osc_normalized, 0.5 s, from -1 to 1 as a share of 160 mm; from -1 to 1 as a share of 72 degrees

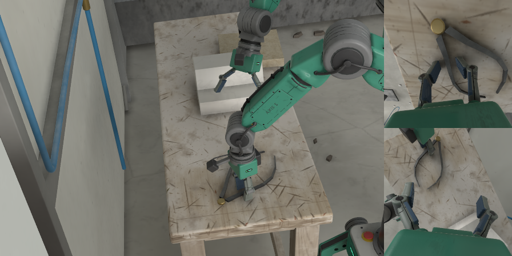R 541 -69 175, 31 40 -86, 78 -63 -1, 116. L 562 129 11, 0 0 -100, 31 -95 0, 35. Camera 695 1196 1147, -1 -77 -64, -99 9 -9

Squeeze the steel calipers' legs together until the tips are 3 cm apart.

[0.000, 0.000, 0.000, 0.000, 0.000, 0.000, -1.00, -0.002, -0.002, 0.470, 0.002, 0.001, 0.000, -0.31]
